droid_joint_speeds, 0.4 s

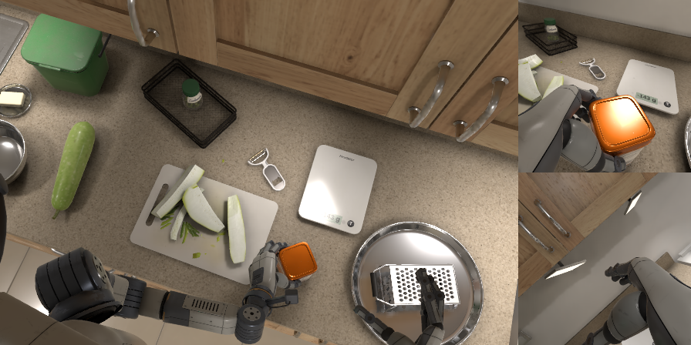R joints 29 26 -8 107 -98 53 -135, 498 -49 457, -1 99 -14, 99 3 13, 96, tips 15 -12 123, 21 106 124, 4 106 125, -13 107 122, -28 104 102. L joints 1 3 -39 92 131 82 -41, 436 110 85, 65 -9 -75, -13 -99 0, 71, tips 15 -3 125, 21 -89 125, 4 -88 125, -13 -85 122, -28 -85 109. Torso joints 819. Camera 231 -29 1281, 19 30 -93, 89 -46 4

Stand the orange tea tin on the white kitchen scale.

[0.00, 0.00, 0.00, 0.00, 0.00, 0.00, 0.00, 0.00, 0.000, 0.000, 0.000, 0.000, 0.000, 0.000, 0.000, 0.000, 0.000, 0.000, 0.000, 0.000, 0.000, 0.000, 0.000, 0.00, 0.02, 0.03, 0.25, 0.04, 0.12, -0.20, 0.45, 0.001, -0.035, -0.003, -0.002, 0.026, -0.003, 0.000, 0.021, -0.002, 0.000, 0.009, 0.000, 0.002, 0.005, 0.000, 0.000]
